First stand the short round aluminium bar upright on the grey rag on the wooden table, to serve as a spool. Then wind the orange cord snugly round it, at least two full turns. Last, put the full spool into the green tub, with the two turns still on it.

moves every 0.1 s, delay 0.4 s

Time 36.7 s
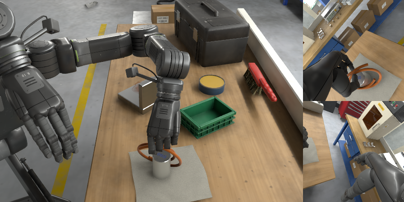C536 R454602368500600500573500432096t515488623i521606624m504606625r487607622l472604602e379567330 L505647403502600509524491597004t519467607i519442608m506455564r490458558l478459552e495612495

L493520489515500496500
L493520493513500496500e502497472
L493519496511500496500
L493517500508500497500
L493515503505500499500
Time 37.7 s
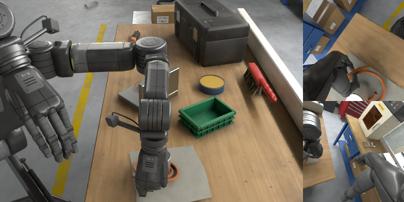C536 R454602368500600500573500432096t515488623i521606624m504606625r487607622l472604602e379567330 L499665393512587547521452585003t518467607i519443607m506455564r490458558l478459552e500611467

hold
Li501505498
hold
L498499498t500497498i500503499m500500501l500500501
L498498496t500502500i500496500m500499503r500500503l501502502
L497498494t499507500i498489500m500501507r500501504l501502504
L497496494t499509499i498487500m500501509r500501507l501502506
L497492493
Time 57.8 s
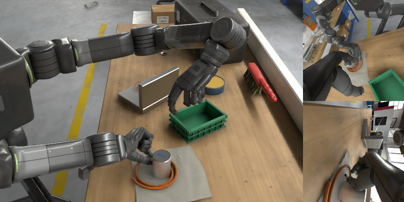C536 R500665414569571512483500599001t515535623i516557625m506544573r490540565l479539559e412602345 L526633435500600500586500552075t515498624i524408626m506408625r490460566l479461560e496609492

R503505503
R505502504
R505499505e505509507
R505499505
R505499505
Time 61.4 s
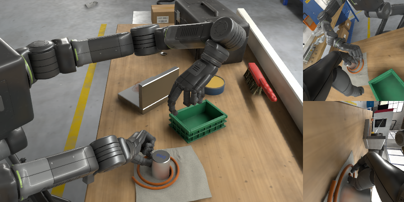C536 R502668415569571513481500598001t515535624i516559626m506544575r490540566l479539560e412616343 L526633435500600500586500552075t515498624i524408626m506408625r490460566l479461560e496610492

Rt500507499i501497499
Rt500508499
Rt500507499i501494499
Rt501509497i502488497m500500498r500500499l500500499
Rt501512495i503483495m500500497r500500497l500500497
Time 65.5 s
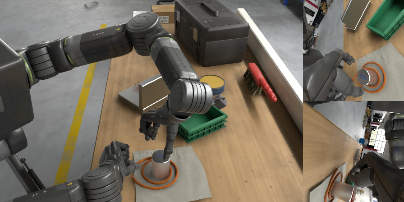C536 R488657400562556554434500575000t515539625i517555627m506545563r490543556l478541551e404629333 L505647407482597482543491410075t515499624i524408626m506408625r490460566l479461560e497592463

L499516499e503514498
L499514500e503514499
L499508500
hold
hold
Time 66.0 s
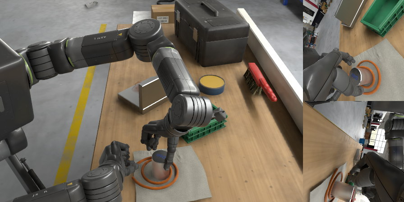C536 R488657400562556554434500575000t515539625i517555627m506545563r490543556l478541551e404629333 L506656407482597482543491410073t515497624i524409626m506409625r490460566l479461560e498596462

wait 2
Lt500494500i500504500m500505500
hold
Lt500494500i500504500m500505500
Lt500495500i500504500m500505500
Lt499500500i500504500m500505500
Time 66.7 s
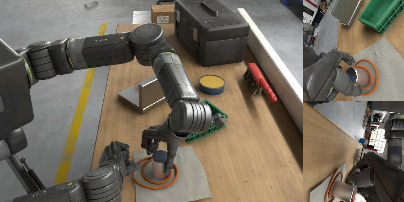C536 R488657400562556554434500575000t515539625i517555627m506545563r490543556l478541551e404629333 L506659407482597482543491410073t515497624i524409626m506409625r490460566l479461560e499599462

Lt500501500i500504500m500505500
Lt500501500i500505500m500505500
Li500505500m500505500
Li500505500m500505500
Li500505500m500505500
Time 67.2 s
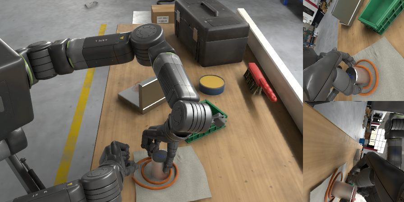C536 R489657400562556554434500575000t515539625i517555627m506545563r490543556l478541551e404629333 L506659407482597482543491410060t515491624i524415626m506417625r490460566l479461560e499599462

Li500505500m500505500
Li500505500m500505500
Li500506500m500505500
Li500506500m500506500
Li500507499m500506499
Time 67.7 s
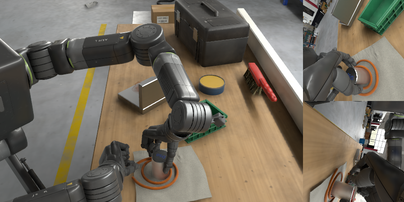C536 R488657400562556554434500575000t515539625i517555627m506545563r490543556l478541551e404629333 L506659407482597482543491410055t515493624i524422626m506424625r490460566l479461560e499599462

Li500508499m500506499
Lm500507499
hold
Lt500496500i499501499m499506499
Lt500493501i499504500m499503499
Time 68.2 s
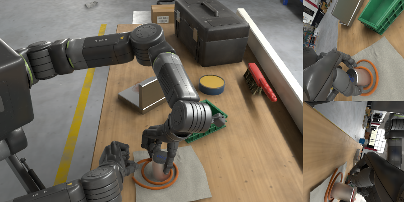C536 R488657400562556554434500575000t515539625i517555627m506545563r490543556l478541551e404629333 L506659407482597482543491410053t515496624i524427626m507428626r490460566l479461560e499599462

Lt501482500i499509498m499508497r500499498l500500498
Lt502469497i498515496m499514494r500500497
Lt502460493i498519494m499518492l501500497
Li498519494r500500497l501499497
Lm499518493r500500497
Lt503461493i498520494r500500497l501499498
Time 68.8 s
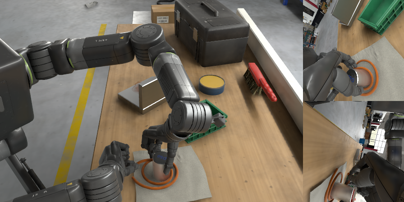C536 R488657400562556554434500575000t515539625i517555627m506545563r490543556l478541551e404629333 L506659407482597482543491410052t515497624i524429626m506430626r490460565l479461559e499599462

Lt503460493m499520492r500500497l500500498
Li498521494l500500498
Lr500499497l500500498
Ll500499498
Ll500499498
Lm499521492r500499499
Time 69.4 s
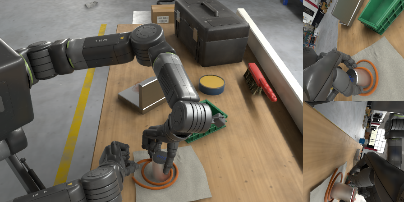C536 R489657400562556554434500575000t515539625i517555627m506545563r490543556l478541551e404629333 L506659407482597482543492410050t515495624i524429626m506430626r490460560l479460554e499599462

Lr500499499l500499499
Lr500499499
Lt503460492r500499499
Lr499498499
Li497522494
Lt503460492m499522491
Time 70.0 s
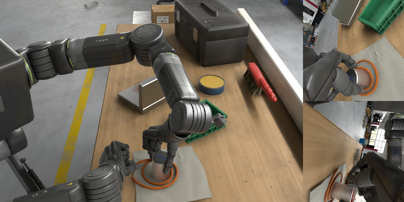C536 R488657400562556554434500575000t515539625i517555627m506545563r490543556l478541551e404629333 L506659407482597482543492410050t515494624i524429626m507430627r490458556l478458551e499599462

Lt503459492i497523493
Lm499523491
hold
hold
Li497524493m499523490
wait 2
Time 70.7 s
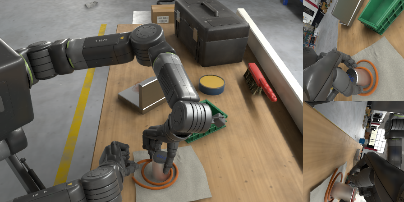C536 R488657400562556554434500575000t515539625i517555627m506545563r490543556l478541551e404629333 L506659407482597482543492410050t515494624i524428626m507430627r489457556l478458551e499599462

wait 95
Rt501514495i502484494r499500500
Rt501507497i501491497m500499503r499499502l500499501
Rt500497499i499502499m500500506r500498506l501499503
Rt500492499i498509499m500499510l500499505
Rt500492500m500499508l500499504
Ri499508499m500499504r500500502
Ri500503500m500500502r500500502l500500502
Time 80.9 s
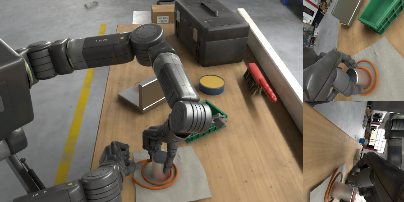C536 R488657400562556554434500575000t515538625i517555627m506544564r490542557l478541552e404629333 L506659407482597482543492410050t515494624i524428626m507430627r489457556l478458551e499599462

Rr500500502
Rr500500502l501500502
Ri500499500r500500502
R497498499r500500502
R492496496l500500501
R488493492500503501500
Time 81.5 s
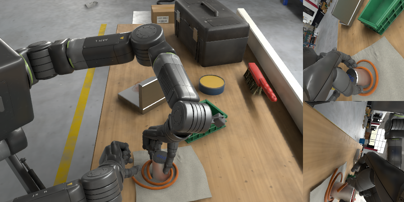C536 R489657400562556554434500575009t515530624i515564625m506544574r490541564l478540557e404629333 L506659407482597482543492410050t515494624i524428626m507430627r489457556l478458551e499599462

R487492489499508502500
R490493486498514503500 L499498500500499500500
R495495485498519505500 L499498500500496500500
R500497486498523506500 L498497501500491500500
R503498487498525507500 L498497501500485500500
R505498487497526507500 L498497502499480500500
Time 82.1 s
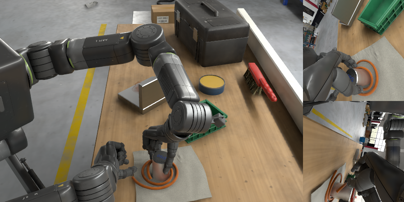C536 R485655397564557551438500578009t515530625i516563625m506544574r490541566l478540559e400628329 L506659407482597482543492410050t515494624i524428626m507430627r489457556l478458551e499599462

R504498487497524506500 L499496502499476500500
R503498489498521505500 L498496502500474500500e500501515
R502499492499516504500 L498497502500473500500i497524493e500500515
R501498494500511503500 L498497501500473500500
R500499497500505501500 L498498501500473500500
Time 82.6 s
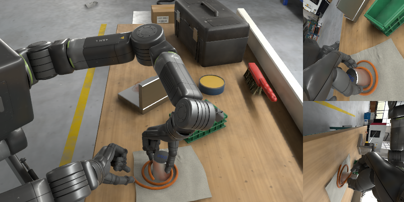C536 R486654389572566522472499596009t515530625i516563625m506544574r490541566l478540559e392619321 L506659407485597479559492419050t514494624i524428626m507430627r489457556l478458551e499600465

L499498500500473500500t503459492m498524490
L499497500499473500500e498499520
L499497500499473499500
L499497500500473499500
L499497500500474500500
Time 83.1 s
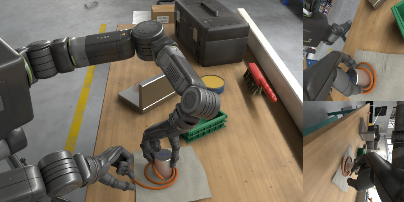C536 R488654385571571503496500600009t515530625i516563625m506544574r490541566l478540559e391608320 L506659407496597475588492454050t514494624i525428627m507430627r489457556l478458551e499601473

L500497500500476500500
L499498500499478500500
L499498499499483500500e497499512
L499497500500489500500
L499497500500495500500
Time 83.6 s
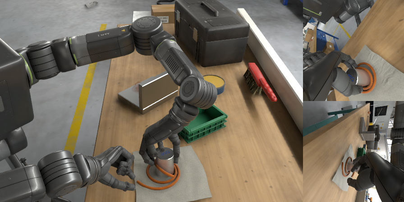C536 R488654385571570503496500600009t515530625i516563625m506544574r490541566l478540559e391608320 L507659407508597476600491497050t514494624i524428627m507430627r489457556l478458551e497602484

R498499500
hold
hold
hold
hold
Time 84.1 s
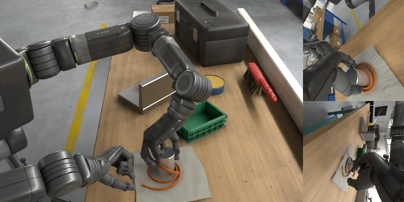C536 R488654385571570503496500600009t515530625i516563625m506544574r490541566l478540559e391608320 L508659407513597478597492523050t514494624i524428627m507430627r489457556l478458551e496602489

hold
hold
hold
hold
hold
hold
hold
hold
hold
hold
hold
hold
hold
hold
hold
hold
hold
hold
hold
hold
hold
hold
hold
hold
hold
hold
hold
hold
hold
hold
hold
Li497524493
hold
hold
Lt504458492
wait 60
Lt504458491
hold
R501501502 Li497524492
R506507505501501500500
R511513508502502500500
R514517510503503500500
R515518510503503500500
